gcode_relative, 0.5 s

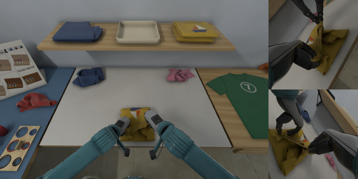R 387 -74 98, 35 0 -94, 83 47 30, 0, tips 12 40 126, 23 49 125, 2 53 127. L 374 48 24, 11 -1 -99, -92 38 -10, 22, tips 15 -29 124, 21 -66 125, 4 -65 125. Base. Head 0 50. Camera 119 0 645, 65 0 -76, 0 -100 0

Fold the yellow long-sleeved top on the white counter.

T2 G91 G1 X-3.8 Y1.8 Z0.1 A0.0 B0.0 C0.0 S5.8
T2 M100 (thumb) 0.3 -5.7 0.1
T2 M100 (index) 0.0 7.6 0.4
T2 M100 (middle) 0.2 8.3 0.3
